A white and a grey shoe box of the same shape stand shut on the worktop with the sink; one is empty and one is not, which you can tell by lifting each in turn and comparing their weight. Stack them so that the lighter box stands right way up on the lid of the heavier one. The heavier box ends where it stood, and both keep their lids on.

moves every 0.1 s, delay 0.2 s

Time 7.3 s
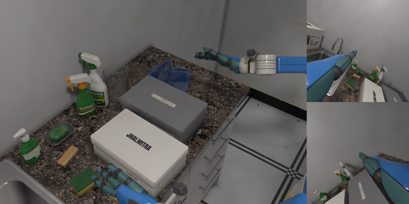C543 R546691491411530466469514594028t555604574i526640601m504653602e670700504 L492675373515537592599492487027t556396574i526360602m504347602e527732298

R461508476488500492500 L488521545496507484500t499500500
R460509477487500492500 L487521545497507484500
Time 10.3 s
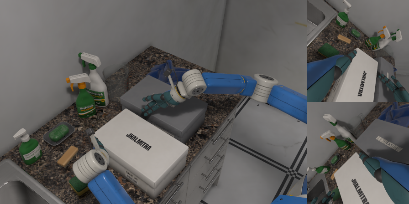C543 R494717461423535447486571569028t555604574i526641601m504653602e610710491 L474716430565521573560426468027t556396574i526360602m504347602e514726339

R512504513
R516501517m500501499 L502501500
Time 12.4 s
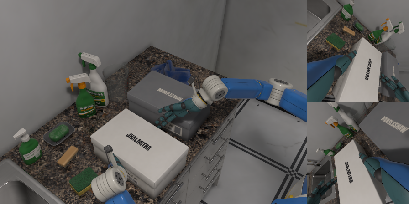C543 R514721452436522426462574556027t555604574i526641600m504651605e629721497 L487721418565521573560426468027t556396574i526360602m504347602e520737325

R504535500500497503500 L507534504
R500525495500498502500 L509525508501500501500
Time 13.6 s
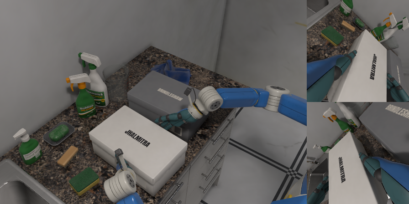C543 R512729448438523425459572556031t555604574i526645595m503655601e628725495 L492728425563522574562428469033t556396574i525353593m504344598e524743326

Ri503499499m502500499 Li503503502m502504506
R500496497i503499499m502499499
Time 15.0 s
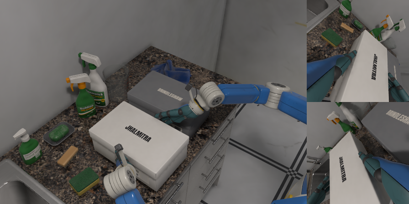C543 R512725449438523425459572556034t559603574i528647590m505658595e628724495 L492726424563522574562428469028t556396574i527358598m503348604e523742326

R501506495t495502501i501495507m500495507 L505506502i501503504m503503501
R501514495i501493508m501494507 L505515502m503501500
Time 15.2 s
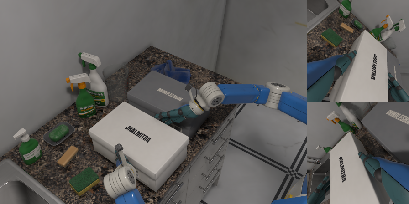C543 R512726449438523425459572556034t557603575i527647592m504657596e628724495 L492726424563522574562428469028t556396574i526357597m505348602e523742326

R500519496t495501501i501493508m501495507 L505519502m502500499
R500517496t501500500i501493508m501495507 L504518502i501504505m502499499
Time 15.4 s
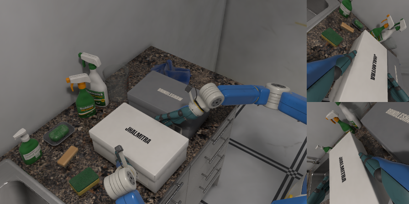C543 R512729448438523425459572556032t554604575i527646593m504656598e628726495 L492729424563522574562428469029t556396574i526356596m505347601e525744325

R503512498i501493508m502495507 L503513500i501504505m501504505
R505506501m502495506 L500506497i502504505
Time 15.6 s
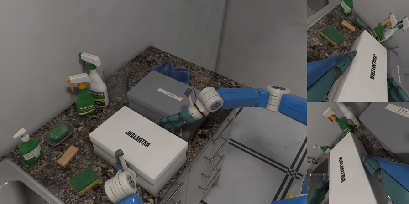C543 R512734449438523425459572556030t552604575i527645595m504655599e629728494 L492734424563522574562428469030t556396574i526355595m506346599e526746325

R508501505i501495505m502495506 L496503492
R510497509i501495505 L492500489i499503503m499500501
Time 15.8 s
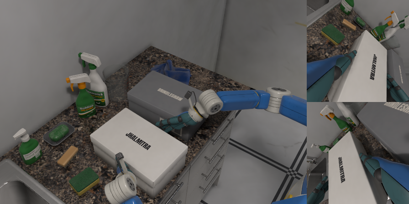C543 R513736449438523425458572556029t555604575i527643597m504653602e631729494 L492735424563522574562429468028t556396574i528357597m507348602e527746324

R511491511m500499501 L490493487i499500500m498500501
R510483510i500503497m499502497 L492483489i499498497m498498499
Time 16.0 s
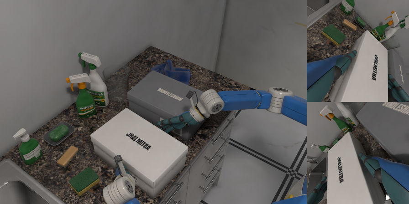C543 R515736451439522424457572555026t555604575i528639600m506650606e633729495 L490736421564521574562428467027t556396574i528359600m507350604e527746323

R507468507i499505496m499503496 L496467493
R504455503i499505496m499503497e494476508 L499454497m499498498
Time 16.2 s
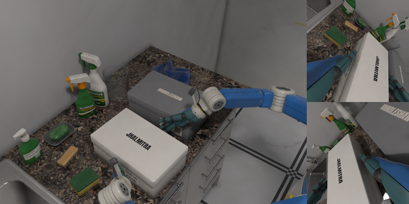C543 R516734453439521424457572555025t555604575i528638602m505650606e634729496 L488734419564521574561428467027t556396574i528359600m506349603e526745323

R503445502 L501445499
R505445506 L504445504
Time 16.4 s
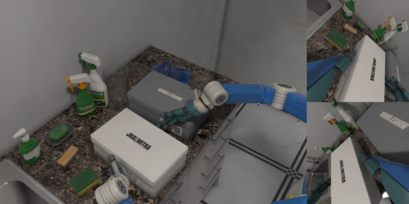C543 R517727454439521424457572555028t555604575i527643598m505652603e635726497 L487727418565521574561428467028t556396574i527357597m505348603e524743323

R511455519500499500500 L511455517500499501500
R517468534 L519468532
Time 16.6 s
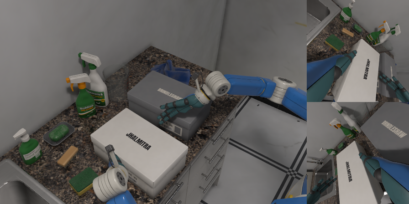C543 R518712455439521424457572555030t555604575i527644597m504654602e632717499 L488712419564521574561428467029t556396574i527357597m504347602e519734326

R522484546501498501500 L525483544501498500500
R525496551 L529495550501498500500
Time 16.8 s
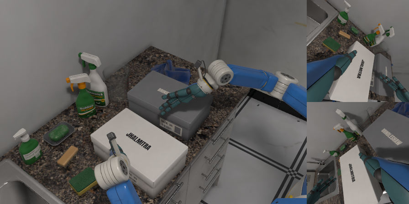C543 R520706459440522423457572554030t555604575i527644597m504654602e633715500 L490707423564521574562429467029t556396574i527357597m504347602e517732328

R526501552500498501500 L529501550501498501500e503505533
R526501552500498501500 L529501549501498501500
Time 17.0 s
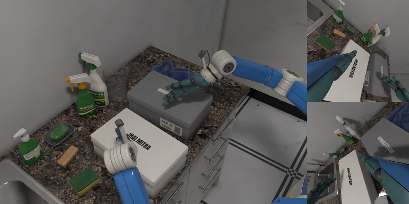C543 R525704469441522423455571554030t555604575i527644597m504654602e638713502 L495704433563521575562429468029t556396574i527357597m504347602e516730334

R525501551501498501500 L528501548501498501500
R524501550501498501500 L528501548500498501500
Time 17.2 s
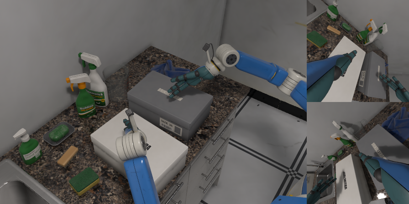C543 R530705481441521422454571554030t555604575i527644597m504654602e644713503 L501705444562521576563429468029t556396574i527357597m504347602e517731340

R524501549500498500500 L527501547500497501500
R524501549500498500500 L527501548
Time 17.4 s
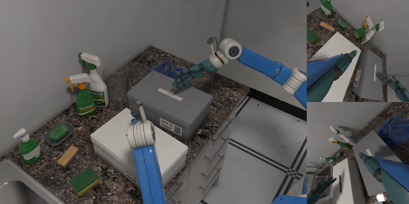C543 R536705495443521421453570553030t555604575i527644597m504654602e651714503 L508705457561521577564430469029t556396574i527357597m504347602e518731351

R523501548501498501500 L527501547501498500500
R522501546501498501500 L526500544501498500500
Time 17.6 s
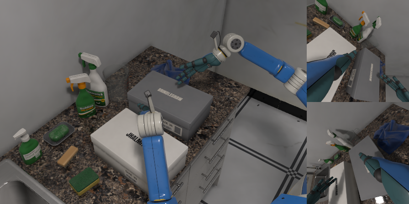C543 R540705503444521420452570553030t555604575i527644597m504654602e652713504 L512706465559522578565430470029t556396574i527357597m504347602e519731355

R517500534 L520500533501498501500
R511499521501499500500 L513500521
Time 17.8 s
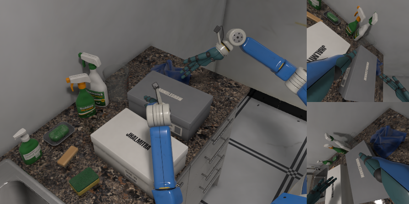C543 R545706514445521419451570552030t555604575i527644597m504654602e653713504 L518706475559521578565430470029t556396574i527357597m504347602e521730363

R505498508 L505499508
hold
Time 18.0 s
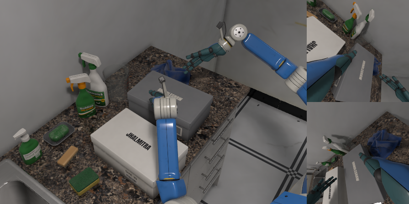C543 R549707521445521419450570552030t555604575i527644597m504654602e653712504 L522707483558521579566431471029t556396574i527357597m504347602e523728369

R499498497
L500498497
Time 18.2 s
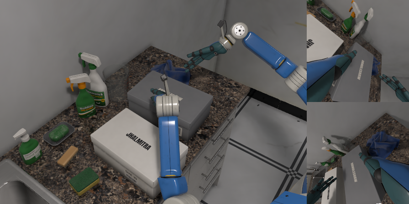C543 R549707522446521419450569552030t555604575i527644597m504654602e653711504 L523707484557521579566431471029t556396574i527357597m504347602e524728371

hold
hold
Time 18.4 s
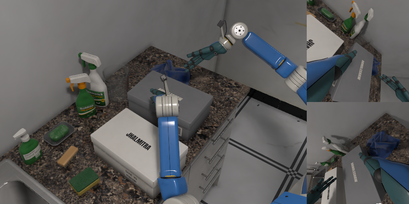C543 R549707522446522419450569552030t555604575i527644597m504654602e653711504 L523707484557521579566431471029t556396574i527357597m504347602e524728371

R500498498
R500498497 L500498497
hold
R500498498
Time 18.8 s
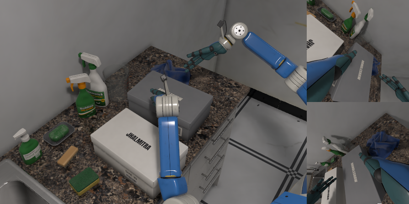C543 R549707522446522419450569552030t555604575i527644597m504654602e653711504 L523707484557521579566431471029t556396574i527357597m504347602e524728371

hold
hold
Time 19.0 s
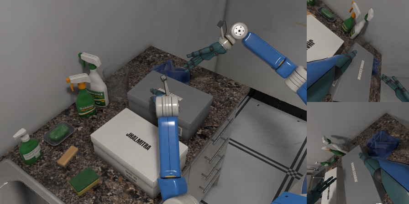C543 R549707522446522419450569552030t555604575i527644597m504654602e653711504 L523707483557521579566431471029t556396574i527357597m504347602e524728370

R500504497e501500500 L501504499500499500500
R498512495 L501513501499498500500
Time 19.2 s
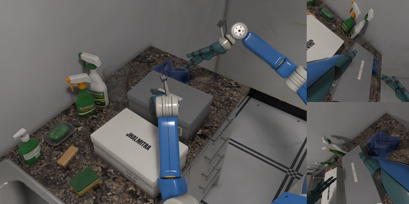C543 R549707522446522419450569552030t555604575i527644597m504654602e652711504 L523707483557521579566431471029t556396574i527357597m504347602e524728370

R498522494 L502522502499498500500
R498529494499500500500 L501529501499498500500
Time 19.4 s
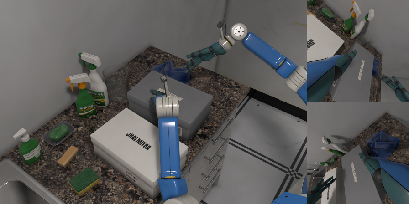C543 R549709521446522419450569552030t555604575i527644597m504654602e653712504 L523709484556522580567431472029t556396574i527357597m504347602e524729370

R499535496 L501535500
R499539497 L501540500
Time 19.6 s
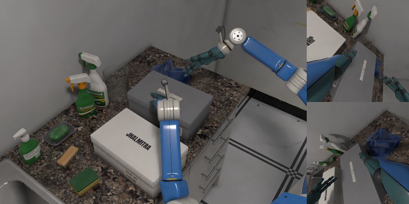C543 R548715520446521419450569552030t555604575i527644597m504654602e654715503 L523716485555522580567431473029t556396574i527357597m504347602e526733369

R499540496 L502540500
R499538496 L502539501
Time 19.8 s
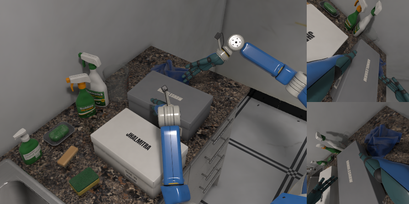C543 R548722520446521419450570551030t555604575i527644597m504654602e655717503 L523722485555522581567431474029t556396574i527357597m504347602e526735368

R497528493 L504528503
R494514490 L507514507
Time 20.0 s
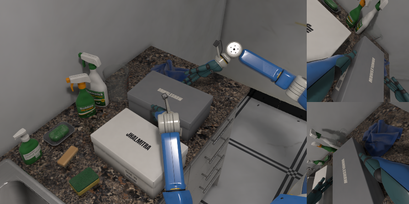C543 R548731520446521419450570551030t555604575i527644597m504654602e655722501 L523731485555522581567431474029t556396574i527357597m504347602e529740367

R493504487 L508503509
R494499488 L507499508
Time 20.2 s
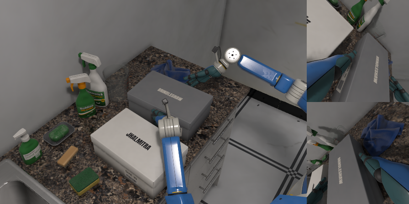C543 R546737518446521419450570551030t555604575i527644597m504654602e655726500 L525737487555522581567431474029t556396574i527357597m504347602e531743366

R495496490i500501499 L506496506
R496493492i500501499m500499500 L505493505m500501501
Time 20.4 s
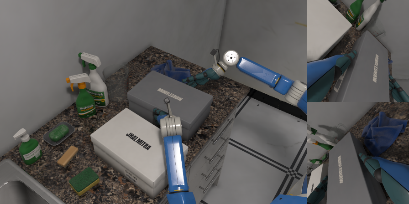C543 R545737516445521419450570552030t555604575i527644596m504654601e655726500 L526737489555523581567431474030t556396574i527356596m504346601e532743368

R497486493m500498502 L505486504i500502502e497491506
R498477495i501498502 L504477502i500503503m501502503
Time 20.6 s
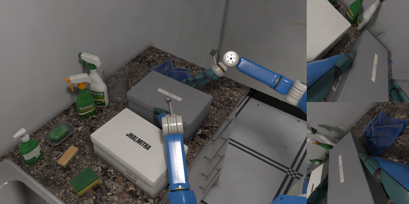C543 R545737515445522419451570552032t555604575i526646594m504656599e655726500 L526737490554523581568431475031t556396574i527355594m504345599e532743369

R498473495m501497503 L504473500i500503504m501502503
R499474494t501500500i501497503m501497504 L504474499i501502503m501503504
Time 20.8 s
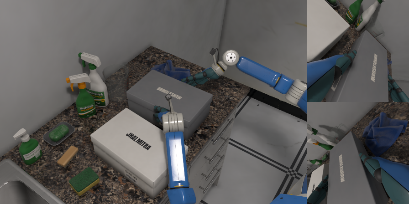C543 R544734515445522420451570553033t555604575i526647593m503656598e655725500 L526734491553524581568431476032t556396574i526354593m503344598e532741370

R499481494i501496505 L504482500i501503504m501504506
Ri501495505m502495507 L503490500i501505506m502505506
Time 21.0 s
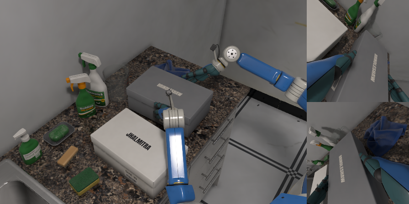C543 R544728515444522420452570553032t555604575i526647593m503656598e655722501 L527728491553524581568431476032t556396574i526354593m504344598e530738371

Rm502495506 Li501505507
Rt501500500i501495506m502494508 Li501506507m502506506
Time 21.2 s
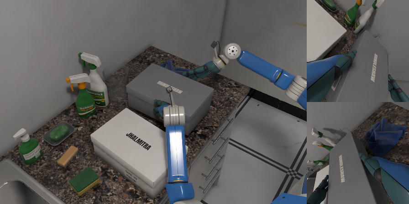C543 R544726515444522420452570553033t556604574i526647593m504657598e655721501 L527726491553524581568431476032t556396574i526354593m504344599e530737372

Rt499500500i501493508 Lm501505506
R499497494499498502500t501500500m502494507 Li500506506m501506506
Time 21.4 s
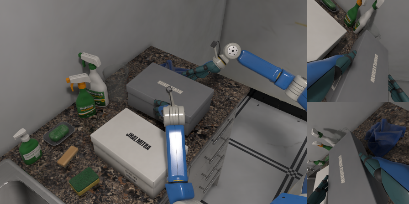C543 R544726515444523420452570553032t556604574i526645594m504656599e655721501 L526726490553524581568431476031t556396574i527354595m504345600e529737372

Ri502495506m502492508 Li500505505m501505506
Ri502495506m502492508 L505496501i501505506m501506506
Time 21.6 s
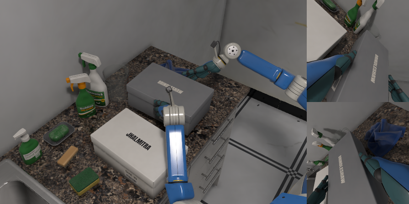C543 R544726515444523420452570553031t557604574i526645595m504655600e655721501 L526726490553524581568431476030t556396574i527355596m504345600e529737372

Rt499500500i502494506m502494506
R498497494i501495506 Lm502506506
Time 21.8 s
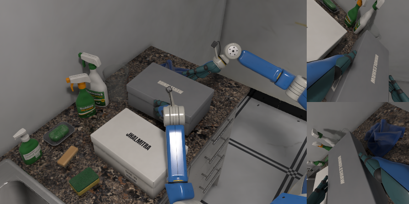C543 R544726515444523421452569554030t557604574i527644596m504654601e655721501 L526726490553524582568431477030t556396574i526356596m504346601e529737372

hold
Ri501495505 Li501505505m502506507
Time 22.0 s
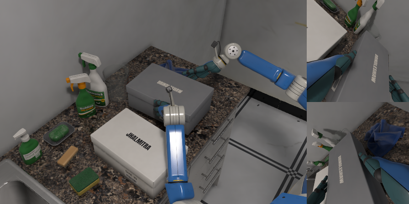C543 R544726515444523421452569554029t556604574i527643597m504653602e655721501 L526726490552524582568431477030t556396574i527355596m504346601e529737372

hold
R498495493 L505495501
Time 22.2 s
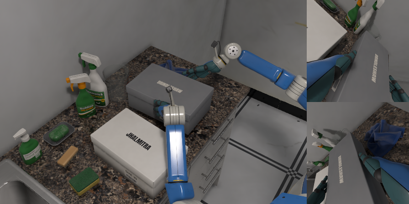C543 R544726515444523421452569554030t556604574i527644597m504653602e655721502 L526726490552525582568431477030t556396574i527356596m504346601e529737372

R498488493i501495505 L505488501i500506506
R498478493i501494506e493491503 L505478501
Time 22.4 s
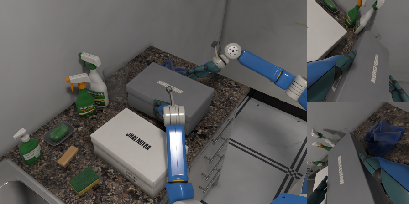C543 R544726515444523421452569554029t556604574i527643597m505653602e655721502 L526726490552525582568431477030t556396574i527356596m504346601e529737372

R498465493 L505464501
R498455492i500494506 L505454500
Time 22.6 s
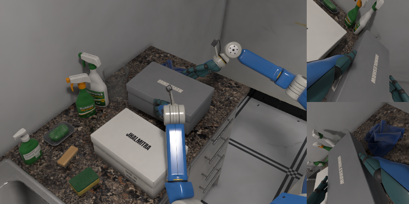C543 R544722515443523421452569554029t556604574i527643597m505653602e655719502 L526723490552525582568431477029t556396574i527357597m504347602e529735372

R496450487 L503449496i501506506
R492451480i500494506m501495505 L499451489
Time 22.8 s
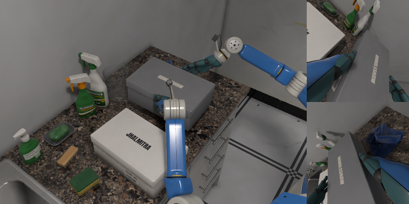C543 R544716515443523421452569554029t556604574i527643597m505653602e655717503 L526717490552525582568431477029t556396574i527357597m504347602e528733373

R486460468498498502500 L493461477502504499500i501506506
R481471457i501494507 L487471466502505499500i501506507e486491482
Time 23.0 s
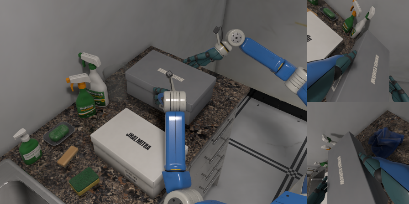C543 R544707514443523421452569554029t556604574i527643597m505653602e653713504 L525707489552525582569431477029t556396574i527357597m504347602e526727375

R478484450498498501500m501495506 L484483460503506498500
R477492448498499501500i501495506 L482492457
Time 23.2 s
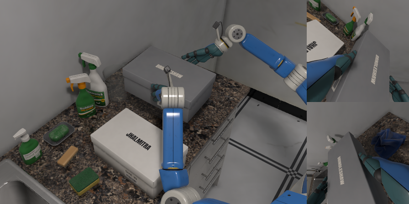C543 R541700508442523422453569555029t556604574i527642597m504653602e651709504 L522700483552525581569431477029t556396574i527357597m504347602e524724374

R477496447i501495505 L482497457502505499500i500505506
R478497447498498502500m501495505 L483497458502506499500
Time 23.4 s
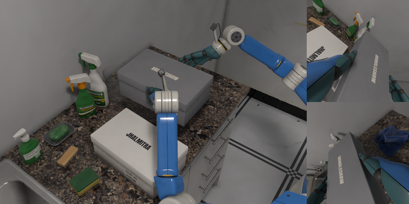C543 R537698499442523422454569555030t556604574i527643597m504653602e649708504 L518698474554524581568430476029t556396574i527357597m504347602e520723368

R478496448498499502500i501496505 L483497458i500505505
R478497448498499502500 L483497458503506499500i501505505
